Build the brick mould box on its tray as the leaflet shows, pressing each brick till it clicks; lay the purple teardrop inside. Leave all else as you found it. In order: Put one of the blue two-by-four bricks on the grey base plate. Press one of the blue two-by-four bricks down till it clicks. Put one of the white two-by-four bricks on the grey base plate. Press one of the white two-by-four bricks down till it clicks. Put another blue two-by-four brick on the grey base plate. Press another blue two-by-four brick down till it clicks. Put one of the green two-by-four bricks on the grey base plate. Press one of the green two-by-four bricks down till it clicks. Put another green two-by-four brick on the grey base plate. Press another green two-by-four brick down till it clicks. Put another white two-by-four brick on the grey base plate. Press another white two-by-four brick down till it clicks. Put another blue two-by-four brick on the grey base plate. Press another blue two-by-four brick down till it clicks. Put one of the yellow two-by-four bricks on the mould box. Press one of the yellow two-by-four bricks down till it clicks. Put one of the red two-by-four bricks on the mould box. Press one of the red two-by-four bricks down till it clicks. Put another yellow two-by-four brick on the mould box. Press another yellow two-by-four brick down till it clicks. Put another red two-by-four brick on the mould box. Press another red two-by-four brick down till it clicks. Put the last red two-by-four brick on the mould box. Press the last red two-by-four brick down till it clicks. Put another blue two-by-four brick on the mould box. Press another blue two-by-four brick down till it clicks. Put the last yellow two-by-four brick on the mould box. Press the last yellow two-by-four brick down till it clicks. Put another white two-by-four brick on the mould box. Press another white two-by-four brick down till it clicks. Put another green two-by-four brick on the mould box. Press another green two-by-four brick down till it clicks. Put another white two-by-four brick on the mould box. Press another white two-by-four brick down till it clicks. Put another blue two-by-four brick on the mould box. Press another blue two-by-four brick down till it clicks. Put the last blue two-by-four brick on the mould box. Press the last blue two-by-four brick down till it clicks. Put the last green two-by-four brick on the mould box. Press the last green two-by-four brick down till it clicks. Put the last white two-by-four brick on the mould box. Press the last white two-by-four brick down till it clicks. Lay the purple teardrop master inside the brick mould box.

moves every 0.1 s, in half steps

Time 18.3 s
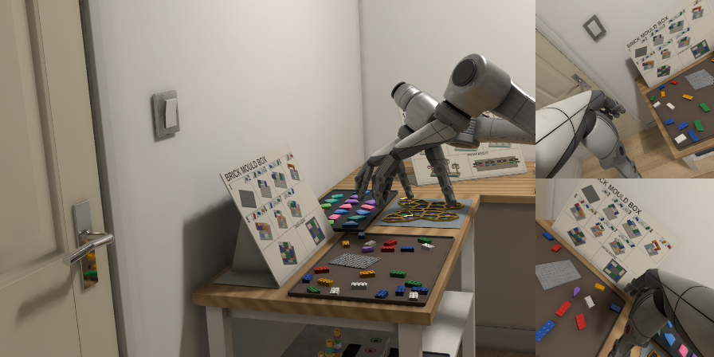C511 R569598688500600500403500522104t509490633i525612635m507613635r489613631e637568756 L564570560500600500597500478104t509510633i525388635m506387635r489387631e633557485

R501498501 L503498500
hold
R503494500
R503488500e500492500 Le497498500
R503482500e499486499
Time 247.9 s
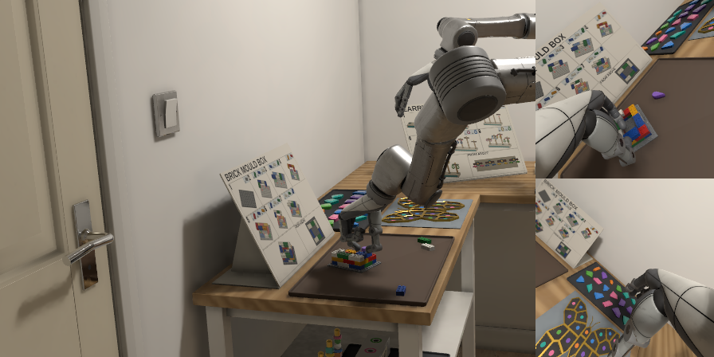C511 R607554755500600500403500522104t509490633i525612635m507613635r489613631e714501778 L547617635500600500574500433006t517465622i518433624m507453579r490457571e584520544

Lt501496500i501505500
Lt501496500i501505500
Lt501496500i501505500
Lt500496500i500505500
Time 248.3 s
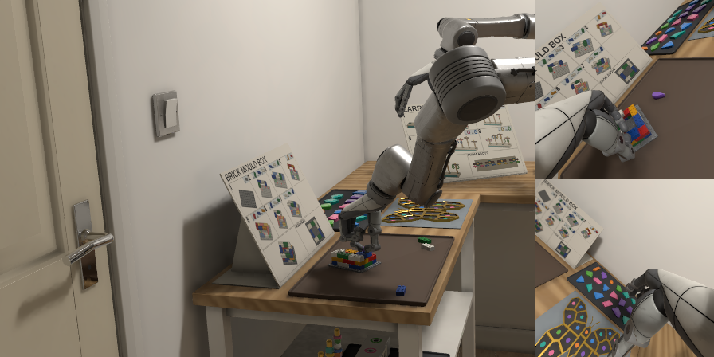C511 R607554755500600500403500522104t509490633i525612635m507613635r489613631e714501778 L547617635500600500574500433000t518459622i520440624m507453580r490457571e584520544

Lt501496501i500505500
L503500497t501496501
L503508497t500494498i501506497m500500499r500500499
L501518499t501492496i502509495m500500496r500500497e497516508
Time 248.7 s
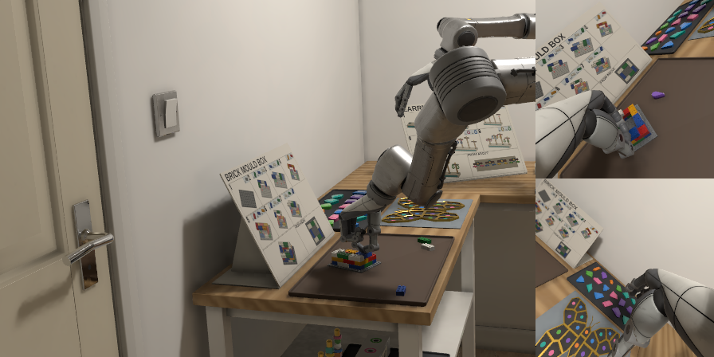C511 R607554755500600500403500522104t509490633i525612635m507613635r489613631e714501778 L548617635500600500574500433000t518456623i519444624m507453580r490457571e584520543

L501526499t501492497i502508496e497520511
Re494506503 L503532497t502483493i503515491m500500496r500500497e498526507
L504536496t503475489i504521486m500500497r500500497e498528507
L504540496t503475489m500500497r500500497
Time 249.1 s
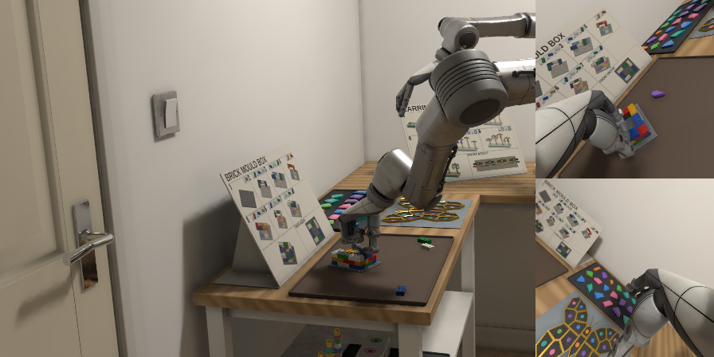C511 R608554755500600500403500522104t509490633i525612635m507613635r489613631e714501778 L547619635499600501575501433000t519455620i521446621m507453575r490457567e584522544

L503538497t503476490m500500497r500500497
Lt503476491i504520488m500500497r500500497
Lt503476491m500500497r500499497
Lt499504503i499497503m499500508r500500507
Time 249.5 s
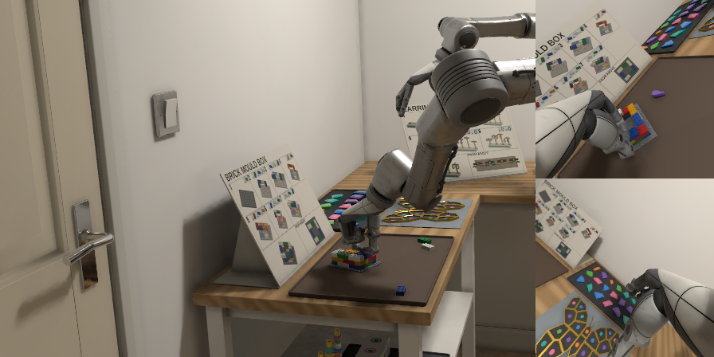C511 R608554755500600500403500522104t509490633i525612635m507613635r489613631e713501778 L547619635499600501575501433000t519456620i520447621m507453571r490457563e584522545

L504534496t499505502i498491503m500500506r500501506
L504516496t499508502i498488503m500500505r500500506
L506494494t498512503i498484504m500500502r500499502
L506480497t497515505i497482505m500500502
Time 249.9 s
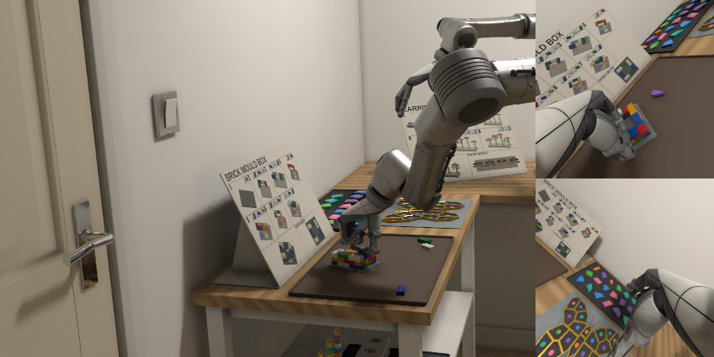C511 R607554755500600500403500522104t509490633i525612635m507613635r489613631e713501778 L547619635500600500574500433000t518461620i519439621m507453578r490457570e584521544

L506470492500498500500t498513504i498486503m500500502
L513464468501492501500t499504501i499497500m500499502
L521468438501484501500t500498499i500502499
L528478410500478500500t501496499e528484431
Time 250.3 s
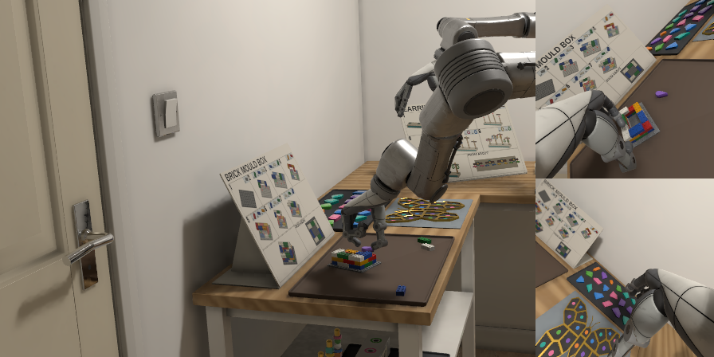C511 R607554755500600500403500522104t509490633i525612635m507613635r489613631e714500778 L549613629500600501578501438015t516471623i518428624m507453580r490456571e586517537

L531488393499474499500i500502500e537486417
L534498388500472500500e543494418
L535504386500470500500
L534512390499472499500
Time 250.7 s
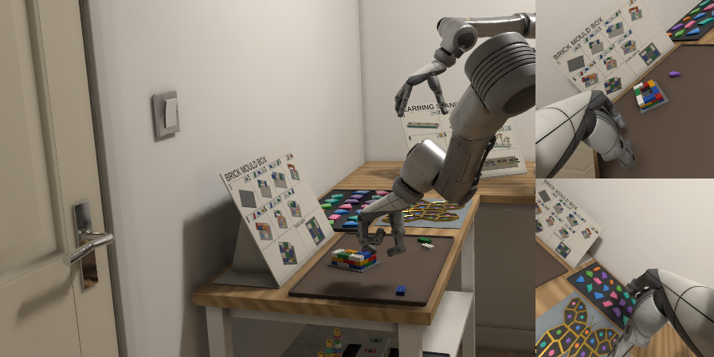C511 R607554755500600500403500522104t509490633i525612635m507613635r489613631e714501778 L555611607499600501589501454012t517469622i518429624m507453580r490456571e595515520

L532518397499474499500
L525524419499480499500
L517524445500486500500
L509516472500492500500
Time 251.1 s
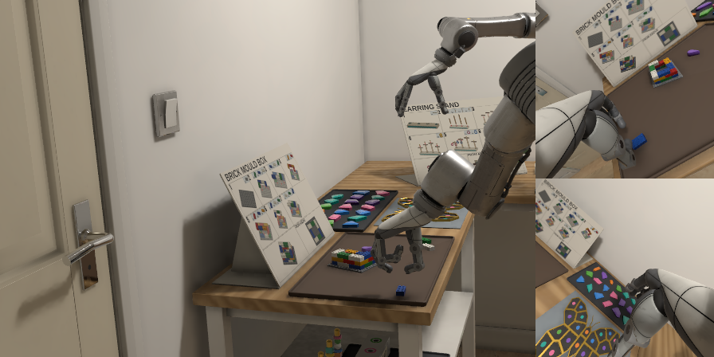C511 R607554755500600500403500522104t509490633i525612635m507613635r489613631e714501778 L560616590500600501595500468012t517469622i518430624m507453580r490456571e603518508

hold
hold
hold
hold
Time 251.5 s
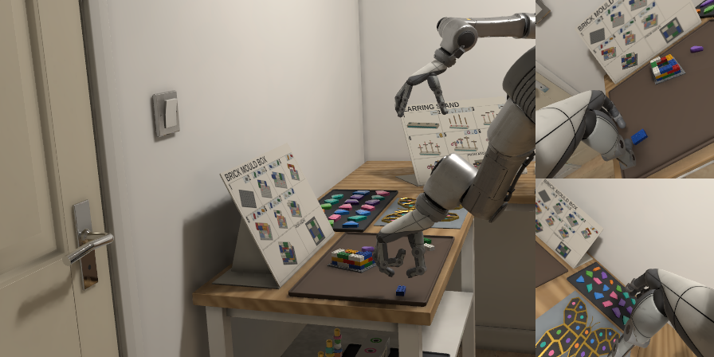C511 R607554755500600500403500522104t509490633i525612635m507613635r489613631e714501778 L561616589500600500595500469012t517469622i518430624m507453580r490456571e604519507

L503510506e488506517
L505522514
L504528516
L503530511
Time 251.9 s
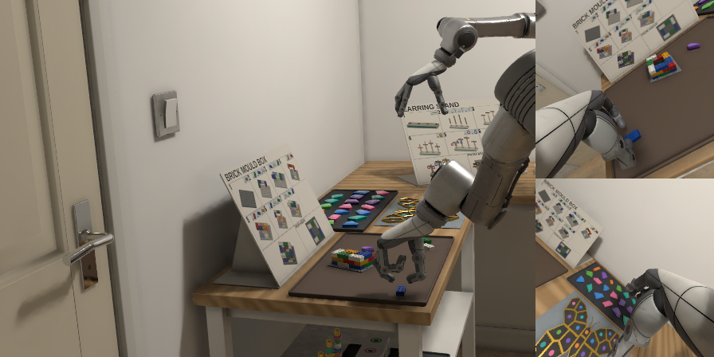C511 R607554755500600500403500522104t509490633i525612635m507613635r489613631e714501778 L561621591500600500595500469012t517469622i518430624m507453580r490456571e602522510

L503526503
L503518500
L503510497500498500500
L501506499
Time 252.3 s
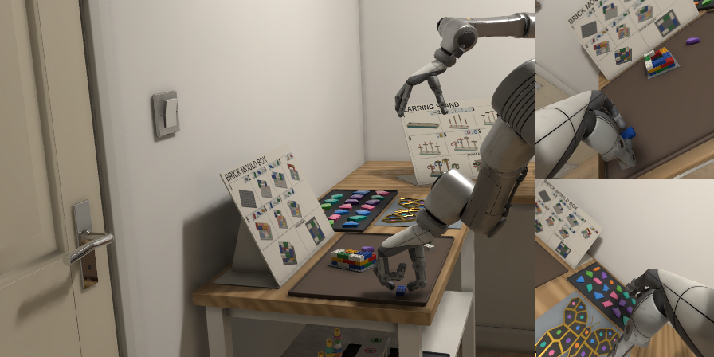C511 R607554755500600500403500522104t509490633i525612635m507613635r489613631e714501778 L561625592500600500595500470012t517469622i518430624m507453580r490456571e601525511

hold
hold
hold
Lt501496500i501504500
Lt501495500i501505500
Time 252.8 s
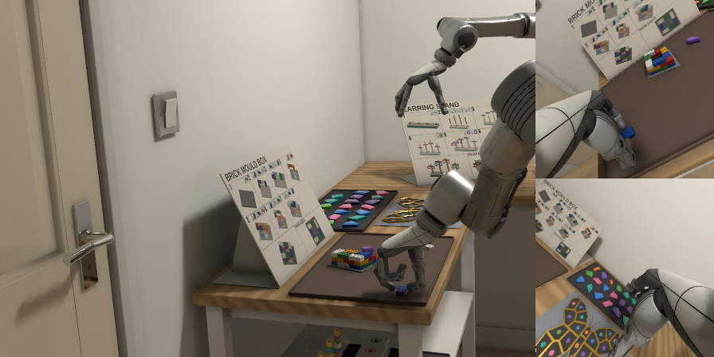C511 R607554755500600500403500522104t509490633i525612635m507613635r489613631e714501778 L561625592500600500595500470009t517467622i518431624m507453580r490456571e601526511

Lt501495500i501505500
Lt500499500i500501500
Lt500496499i500504499m500500498r500500499
Lt500496499i500504498m500500496r500500497
L501496499
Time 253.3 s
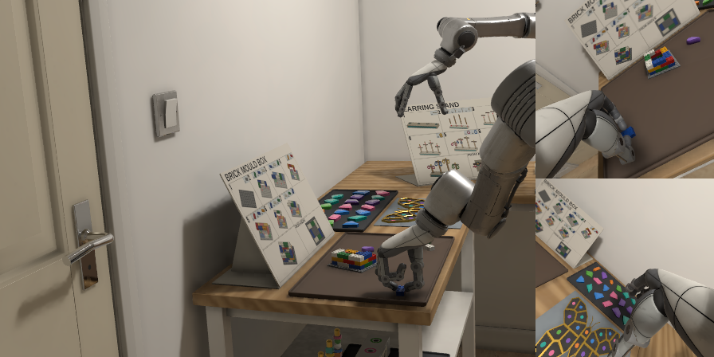C511 R607554755500600500403500522104t509490633i525612635m507613635r489613631e714501778 L561625592500600500595500470003t517463622i519436623m507453578r490456570e601526511

L501490499t500496499i500503499m500500497r500500497
L501482499m500500497r500500497
L501472499m500500497r500500497
L498464510500504500500i501504499m500500497r500499497
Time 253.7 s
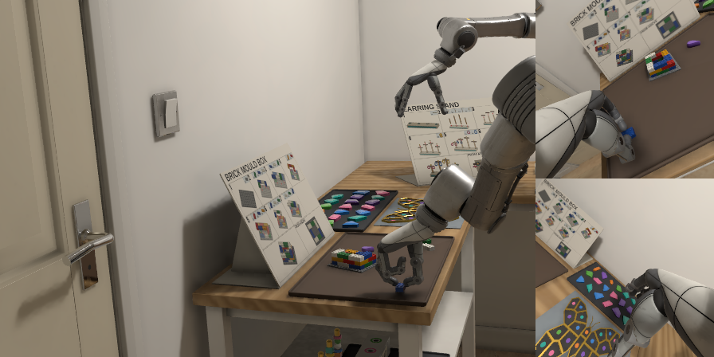C511 R607554755500600500403500522104t509490633i525612635m507613635r489613631e714501778 L561622592500600500595500470002t518462622i519436624m507452574r490456566e601523510

L491458528500508500500t500497499m500500497e485468517
L480456555503512500500e472468535
L473462576504514502500e463480551
L467472590504516502500e458490560
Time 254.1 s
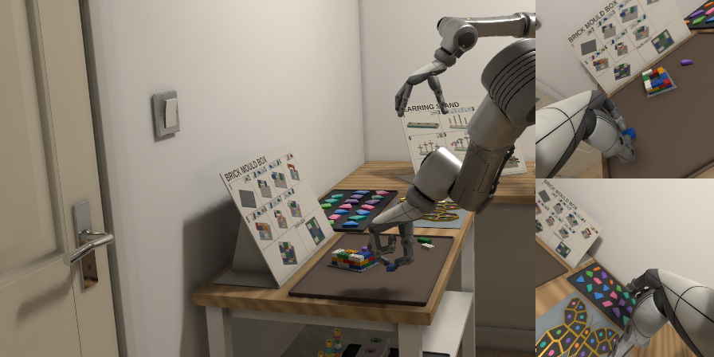C511 R607554755500600500403500522104t509490633i525612635m507613635r489613631e714500778 L557614602500600502593501463002t518462622i519436624m507452571r490455564e597518516

L467482595504516502500e456498570
L467486595504518502500
L467492595504518502500
L467496595504516502500
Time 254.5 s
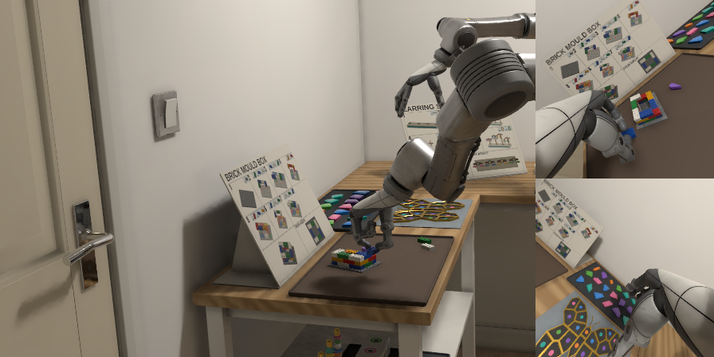C511 R607554755500600500403500522104t509490633i525612635m507613635r489613631e714501778 L550611622500600504587502452002t518462622i519436624m507452571r490455564e589518531

L465502594504516502500e467512584
L465506591506516500500e471514580
L467512587506516500500e474522577
L474516574504514502500e481522570
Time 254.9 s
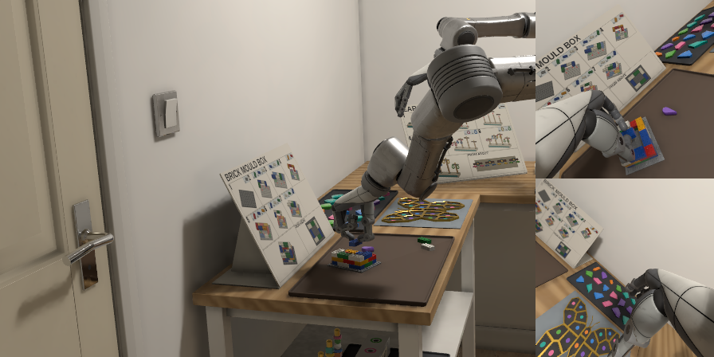C511 R607554755500600500403500522104t509490633i525612635m507613635r489613631e714500778 L543613642501600507581503442002t518462622i519436624m507452571r490455564e583520548

L480516555504510502500
L488510534504506502500
L495504513
hold
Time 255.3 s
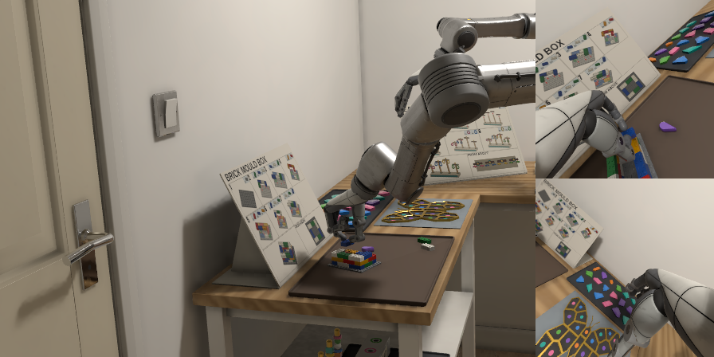C511 R607554755500600500403500522104t509490633i525612635m507613635r489613631e714501778 L540615651501600509578504438002t518462622i519436624m507452571r490455564e581523555

hold
hold
hold
L497500497497498497500
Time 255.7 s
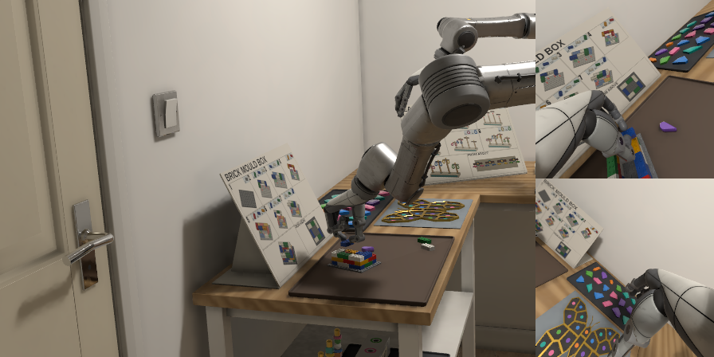C511 R607554755500600500403500522104t509490633i525612635m507613635r489613631e714501778 L540615651501600509578504438002t518462622i519436624m507452571r490455564e581523555

L494502497495496491500
L494506500493496490500
L496510498492498491500
L494510494
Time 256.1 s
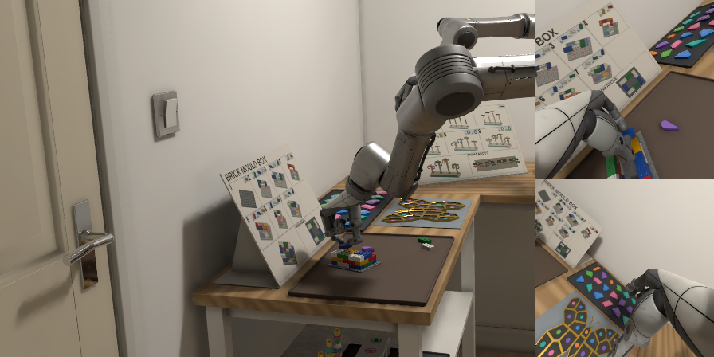C511 R607554755500600500403500522104t509490633i525612635m507613635r489613631e714501778 L539617650507600504580496439002t518462622i519436624m507452571r490455564e580519560

L495506491
L497506491
L500506494
L503504494
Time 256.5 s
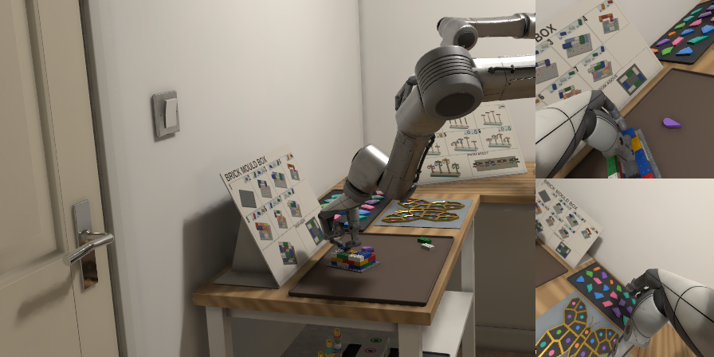C511 R607554755500600500403500522104t509490633i525612635m507613635r489613631e714501778 L538618649507600503580496439002t518462622i519436624m507452571r490455564e580520561

L504504493
L507504490503500503500
L509504489506500506500
hold
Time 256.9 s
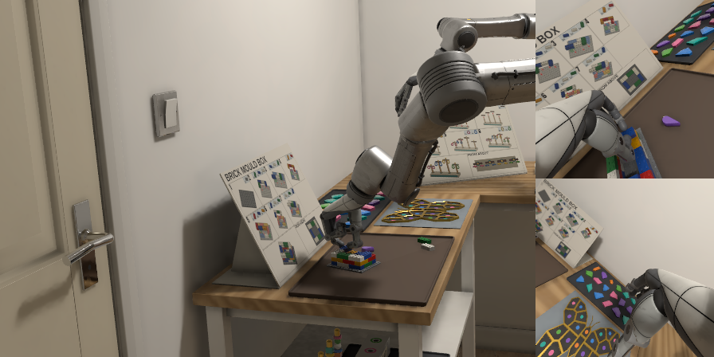C511 R607554755500600500403500522104t509490633i525612635m507613635r489613631e714501778 L539619649505600506579500439002t518462622i519436624m507452571r490455564e581522558

L504502493
hold
hold
hold
hold
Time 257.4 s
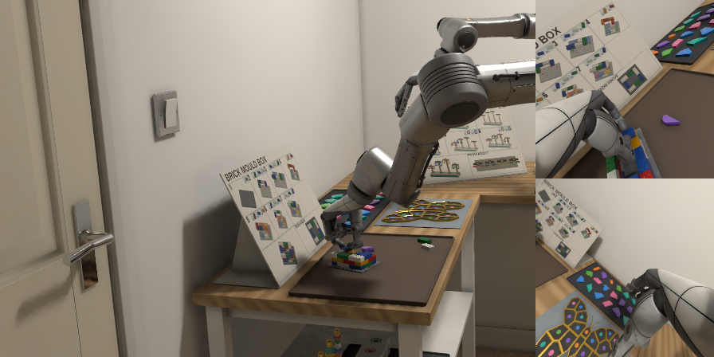C511 R607554755500600500403500522104t509490633i525612635m507613635r489613631e714501778 L539619648505600506579500439002t518462622i519436624m507452571r490455564e581523557

L503500497501500501500t500498499i500502499
Lt500501500i500501500
L503498497i500499500
L502496496
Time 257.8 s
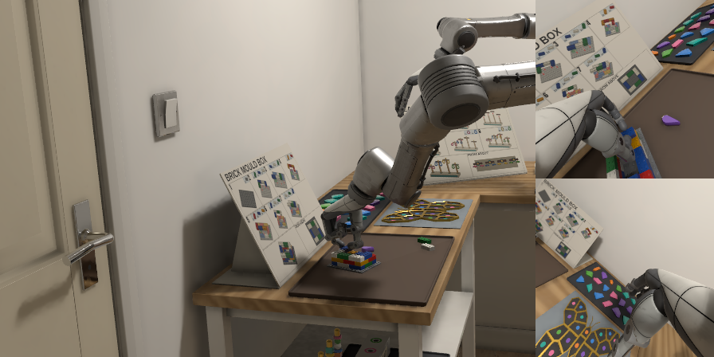C511 R607554755500600500403500522104t509490633i525612635m507613635r489613631e714501778 L539619648504600506579501439003t517463622i519436624m507452571r490455564e581523556

L499490496493506504500t500502500i500498500
L494486494487510510500i500498500
L494486497490508507500t500503500i500498500m500500502r500500502
L500494497m500501505r500501504
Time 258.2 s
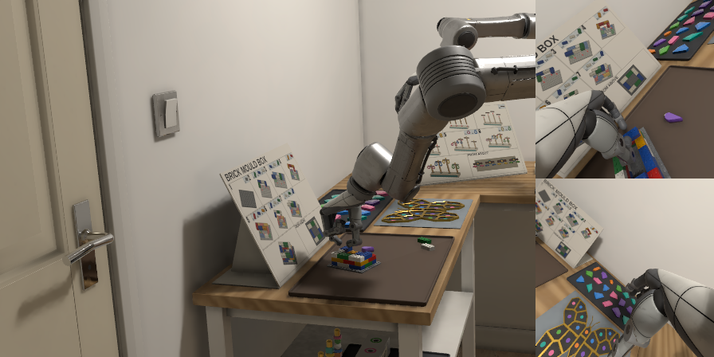C511 R607554755500600500403500522104t509490633i525612635m507613635r489613631e714501778 L538617648500600500576500436006t517465622i519434624m507453572r490455565e581520558

Li499499500m500500506r500501505
Lm500500506r500501505
hold
hold
Lt500497500i500503500m499500501
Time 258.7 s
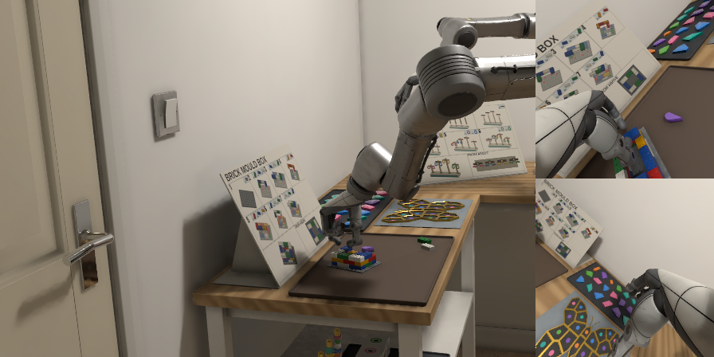C511 R607554755500600500403500522104t509490633i525612635m507613635r489613631e714501778 L538617647500600500576500436007t517466622i518433624m507453579r490457571e581519558

Lt501496500i501505500
Lt501496500
Lt501496500i501505500m500500501
Lt501496500i500505500
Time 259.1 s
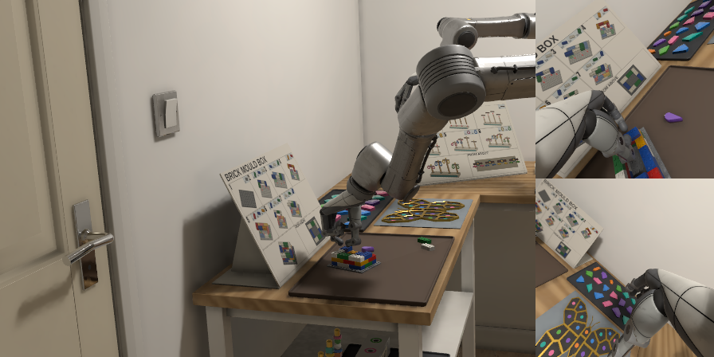C511 R607554755500600500403500522104t509490633i525612635m507613635r489613631e714501778 L538617647500600500576500436000t518461622i519438624m506453580r490457571e581519558

Lt501496500i500505500
Lt500496500i500505500
Lt501496501i501505500
L501504499t500499500i500501499
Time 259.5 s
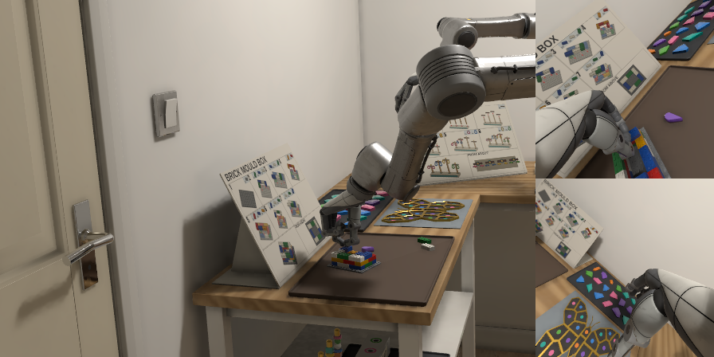C511 R607554755500600500403500522104t509490633i525612635m507613635r489613631e714501778 L538617647500600500576500436000t518457623i520443625m507453580r490457571e581519558

L501514499t500494498i501507497m500500499e497508511
L501522499t501491496i502510495m500500496r500500497e498516513
L503526497t502484493i503515492
L504534496t503476488i505521486m500500496r500500497
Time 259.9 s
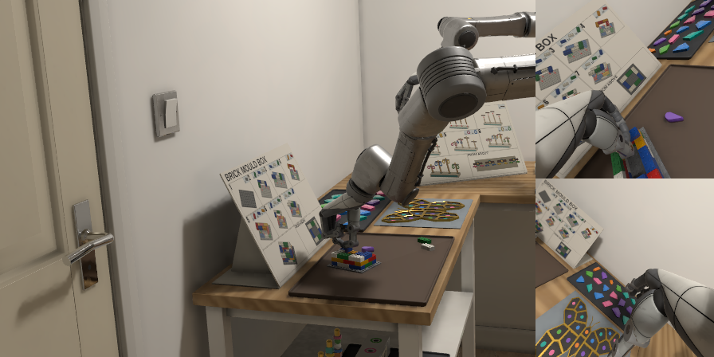C511 R607554755500600500403500522104t509490633i525612635m507613635r489613631e714500778 L537618648500600501577501436000t519456621i520446622m507453577r490456568e581520559

L504538496t503477489i504520487m500500497r500500497
L504536496t502481493i503516491m500500497r500500497
L504536496t502481494m500500497r500500497
Lt502480494i503516492m500500497r500499497
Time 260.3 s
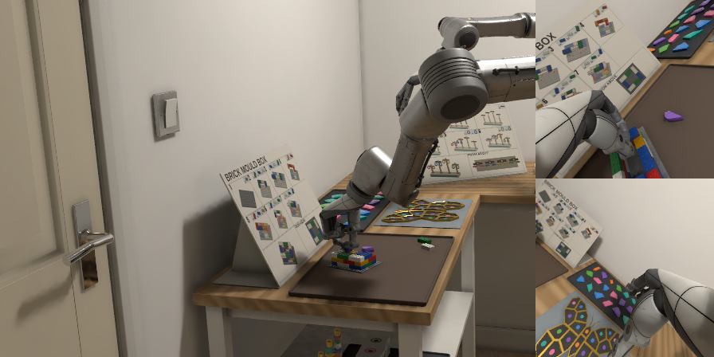C511 R608554755500600500403500522104t509490633i525612635m507613635r489613631e713501778 L537619648500600501577501436000t519456620i521447620m507453573r490456565e581521560

Lt502479493i503516491m500500497
Lt502479493i503517491m500499497r499499498
L504524496t502481494i503514493m500500499r499500500
L504504496t500493498i500502498m500500502r500501503
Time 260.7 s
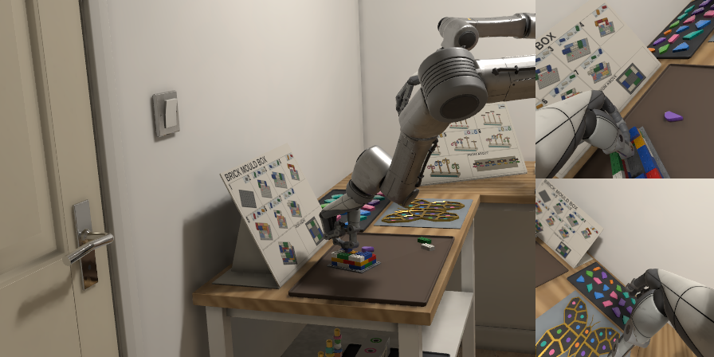C511 R607554755500600500403500522104t509490633i525612635m507613635r489613631e713501778 L537619648500600500576500436000t519456620i520447621m507453570r489455563e581521560

L506488497t498507501i498489502m500501505r500501506
L506476497t498512502i498484503m500502507r500501506
L517466503500490503500t498512502r500500506
L539468512500476503500m500501504
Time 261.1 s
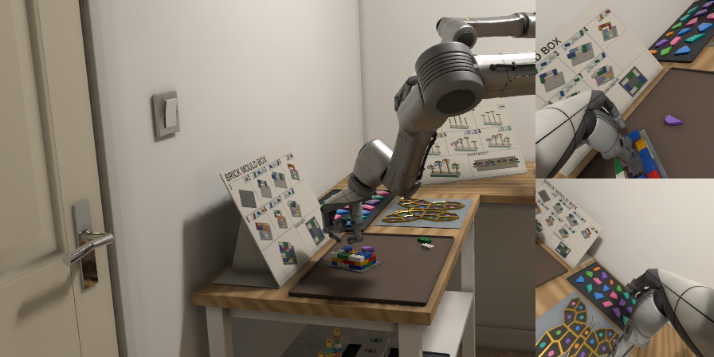C511 R607554755500600500403500522104t509490633i525612635m507613635r489613631e714500778 L539614648500600500579500439008t517467622i518431624m507455577r489457570e581518559

L560476525500460500500m500498504e497494528
L576484536500448500500m500498503e495500552
L584488542500440500500
L589492545499438499500
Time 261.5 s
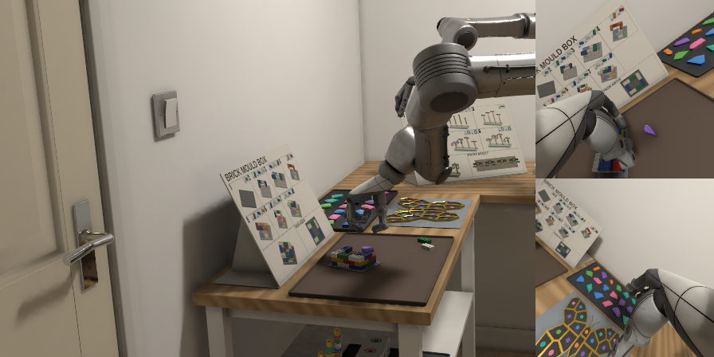C511 R607554755500600500403500522104t509490633i525612635m507613635r489613631e714501778 L555611656500600501596500473011t517468622i518430624m507453580r489456572e580518566

L591496540497440500500
L591500540497440500500e505526606
L590504542497438500500e513528612
Re494504503 L591508543499438499500e519534612
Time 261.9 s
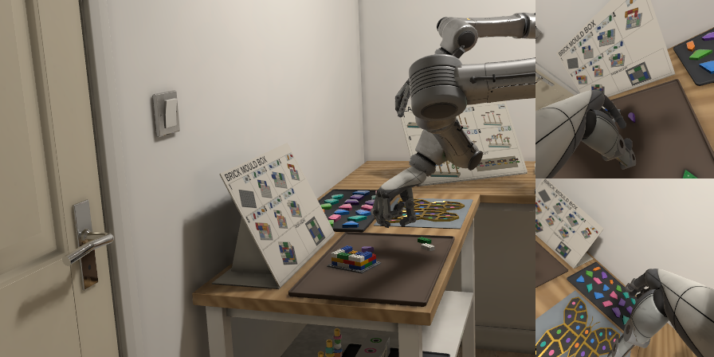C511 R607553755500600500403500522104t509490633i525612635m507613635r489613631e714501778 L573611664500600500599500516011t517468622i518430624m507453580r489456572e581524585

L590510542500440500500
L585518537497442500500
L570516533497450500500
L553520524499462499500
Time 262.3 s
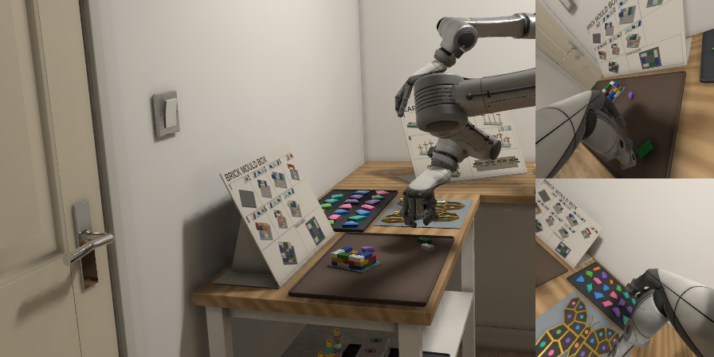C511 R607554755500600500403500522104t509490633i525612635m507613635r489613631e714501778 L588615672500600500586500552011t517468622i518430624m507453580r489456572e587533604

L535516514500476500500
hold
hold
hold
hold
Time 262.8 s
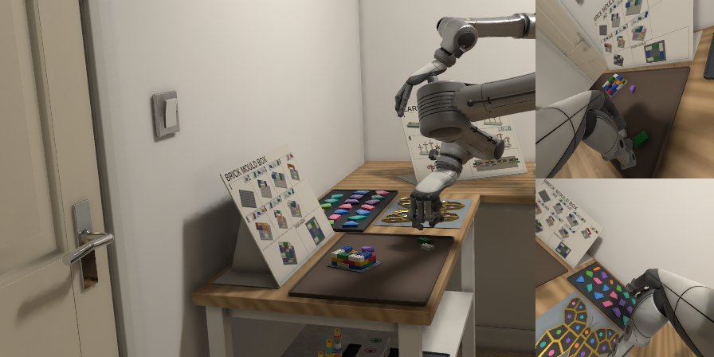C511 R607554755500600500403500522104t509490633i525612635m507613635r489613631e714501778 L591616673500600500582500558011t517468622i518430624m507453580r489456572e589537608

hold
L497510506500498500500
L495522513
L495530513
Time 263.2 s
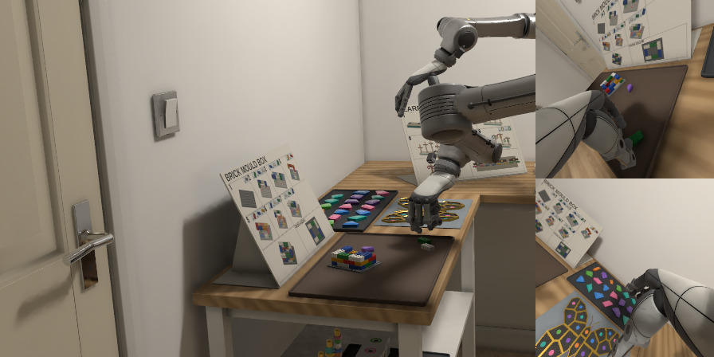C511 R607554755500600500403500522104t509490633i525612635m507613635r489613631e714501778 L591620675500600500581500558011t517468622i518430624m507453580r489456572e590538610

L496528507e510514516
L499524501
L501518499
L503510497
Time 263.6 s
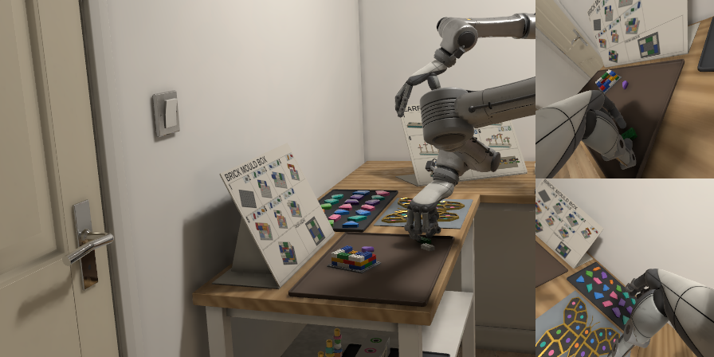C511 R607554755500600500403500522104t509490633i525612635m507613635r489613631e714501778 L590625676500600500581500558011t517468622i518430624m507453580r489456572e591541612

L501504499
hold
hold
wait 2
L502498496
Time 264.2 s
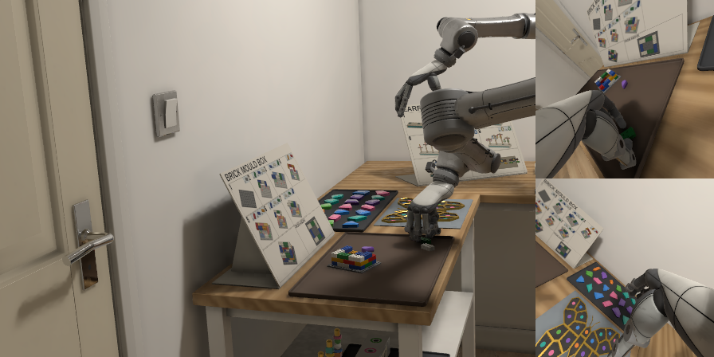C511 R607554755500600500403500522104t509490633i525612635m507613635r489613631e714501778 L590625676500600500581500558011t517468622i518430624m507453580r489456572e591541612

hold
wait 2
Lt501496500i500504500
Lt501495500i500505500
Lt501495500i500506500
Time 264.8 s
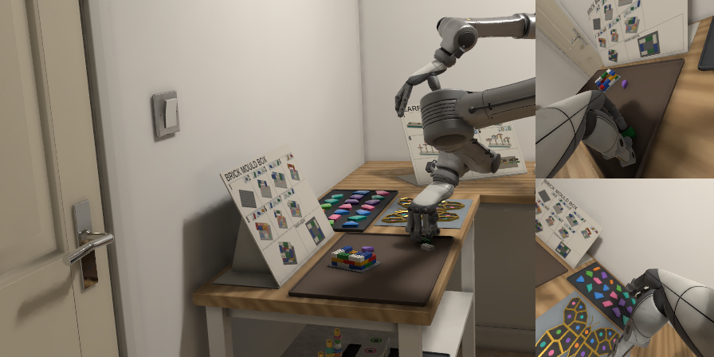C511 R607554755500600500403500522104t509490633i525612635m507613635r489613631e714501778 L590625676500600500581500558005t517465622i518434624m507453580r489456572e591541611

Lt500499499i500502499
Lt500496499i501505498m500500498r500500498
Lt501496499m500500496r500500497
L501494499r500500497
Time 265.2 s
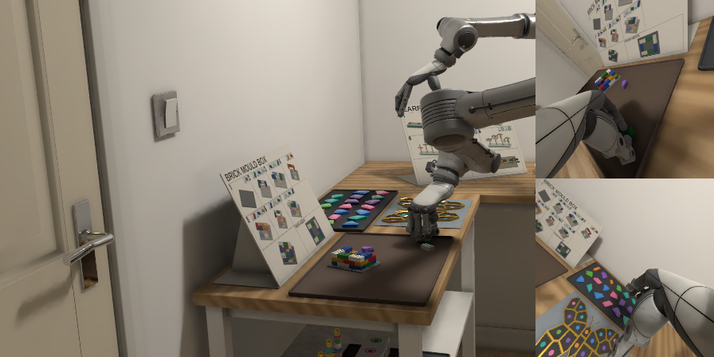C511 R607554755500600500403500522104t509490633i525612635m507613635r489613631e714501778 L590625676500600500581500558002t517463622i519437623m507453578r489456569e591541611

L501488499t500496499m500500497r500500497
L500480497t500496499m500500497r500500497
L502472496m500500497r500500497
L493464490500498500500m500500497r500499497
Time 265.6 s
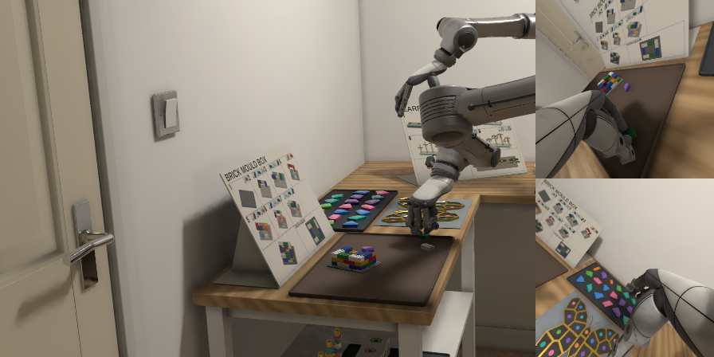C511 R607554755500600500403500522104t509490633i525612635m507613635r489613631e714501778 L590620675500600500581500558002t518462622i519437623m507453574r489456566e591539611

L475456480501494501500
L451454463500488503500e481466468
L431460447501484504500e477468453
L419472439501484504500e477474444
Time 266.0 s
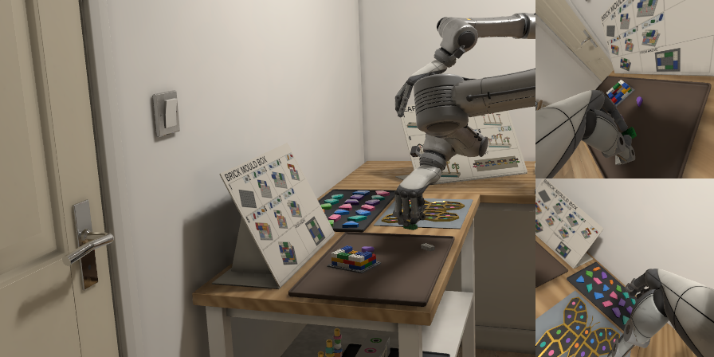C511 R607554755500600500403500522104t509490633i525612635m507613635r489613631e714501778 L579612668498600501576501565002t518462622i519436623m507453573r489455564e587533604

L412484434501484504500e480484444
L411492436500484506500e484490446
L414498436500484506500e488496453
L415504437500484506500e491500459
